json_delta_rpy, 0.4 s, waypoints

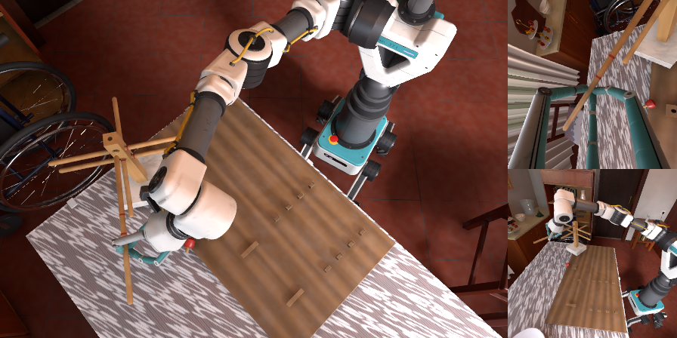R 906 -275 277, 44 -52 -74, -54 50 -67, 5, tips 0 -16 199, 4 4 199, -4 4 199. Base. Camera 875 24 1083, -31 -19 -93, -53 85 0

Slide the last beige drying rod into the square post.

{"arm": {"position": {"x": -108.4, "y": -103.1, "z": -0.4}, "rotation": {"roll": 0.5, "pitch": 0.7, "yaw": 0.2}, "grip": 0.04, "thumb": {"thumb_x": 0.0, "thumb_y": 12.6, "thumb_z": -4.2}, "index": {"index_x": -15.9, "index_y": -10.0, "index_z": -8.2}, "middle": {"middle_x": 16.2, "middle_y": -10.0, "middle_z": -7.6}}, "base": {"forward": 0.1, "left": 0.1, "turn_left": 0.0}}
